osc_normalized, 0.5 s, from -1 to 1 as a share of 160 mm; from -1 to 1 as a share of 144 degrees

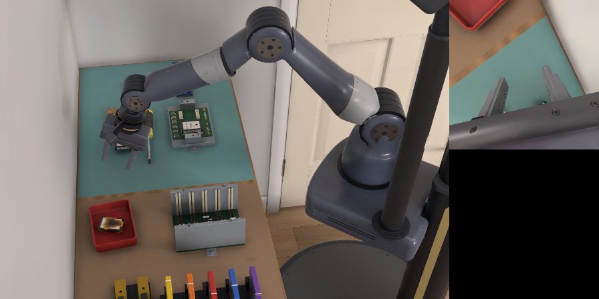R 602 351 81, 25 17 -95, 88 38 30, 53. Base. Camera -256 1214 1245, 38 -61 -69, -85 -53 0

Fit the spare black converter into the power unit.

[0.302, -0.455, 0.010, 0.044, 0.058, -0.279, 0.04, 0.000, 0.000, 0.000]
